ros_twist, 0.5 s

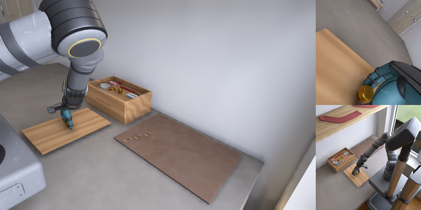R 366 190 29, 0 0 -100, 20 98 0, 38, tips 12 14 105, 18 65 105, 3 64 105. Base. Camera 80 -463 472, 70 55 -46, 65 -76 9

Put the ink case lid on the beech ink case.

twist: {linear: {x: 0.000, y: 0.000, z: 0.000}, angular: {x: 0.00, y: 0.00, z: 0.00}}
gripper: {position: 0.026}
thumb: {thumb_x: 0.000, thumb_y: 0.015, thumb_z: 0.000}
index: {index_x: 0.000, index_y: -0.013, index_z: 0.000}
middle: {middle_x: 0.000, middle_y: -0.013, middle_z: 0.000}
cmd_vel: {linear: {x: 0.000, y: 0.000}, angular: {z: 0.000}}
